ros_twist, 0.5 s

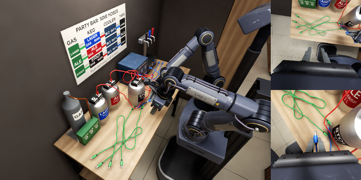R 408 54 915, 21 38 -90, 88 -48 0, 14. L 276 330 1163, 26 1 -97, 4 -100 0, 31. Base. Camera 106 814 1759, 36 -64 -68, -86 -50 1

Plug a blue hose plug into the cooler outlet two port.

right_twist: {linear: {x: -0.038, y: -0.186, z: 0.145}, angular: {x: -0.01, y: 0.00, z: -0.47}}
right_gripper: {position: 0.000}
left_twist: {linear: {x: -0.001, y: -0.001, z: 0.000}, angular: {x: 0.00, y: 0.00, z: 0.00}}
left_gripper: {position: 0.031}
cmd_vel: {linear: {x: 0.000, y: 0.000}, angular: {z: 0.000}}
